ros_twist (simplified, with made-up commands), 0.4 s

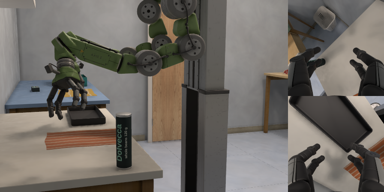R 455 -336 161, -1 0 -100, -70 71 0, 73, tips 18 -48 147, 18 41 147, -18 41 147, -18 -41 147. L 504 311 188, 2 55 -83, 70 -60 -38, 84, tips 18 52 147, 18 -48 147, -18 -48 147, -18 48 147. Base. Camera 545 1453 407, -25 -96 -15, -97 25 0

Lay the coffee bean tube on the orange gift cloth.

right_twist: {linear: {x: -0.002, y: 0.096, z: -0.068}, angular: {x: 0.00, y: 0.02, z: 0.95}}
right_gripper: {position: 0.046}
right_thumb: {thumb_x: 0.000, thumb_y: 0.033, thumb_z: 0.000}
right_index: {index_x: 0.000, index_y: -0.016, index_z: 0.000}
right_middle: {middle_x: 0.000, middle_y: -0.016, middle_z: 0.000}
right_ring: {ring_x: 0.000, ring_y: 0.016, ring_z: 0.000}
left_twist: {linear: {x: -0.206, y: -0.059, z: -0.044}, angular: {x: 0.69, y: -0.64, z: 0.69}}
left_gripper: {position: 0.082}
left_thumb: {thumb_x: 0.000, thumb_y: 0.005, thumb_z: 0.000}
left_index: {index_x: 0.000, index_y: -0.038, index_z: 0.002}
left_middle: {middle_x: 0.000, middle_y: -0.038, middle_z: 0.002}
left_ring: {ring_x: 0.000, ring_y: 0.038, ring_z: 0.002}
cmd_vel: {linear: {x: 0.000, y: 0.000}, angular: {z: 0.000}}
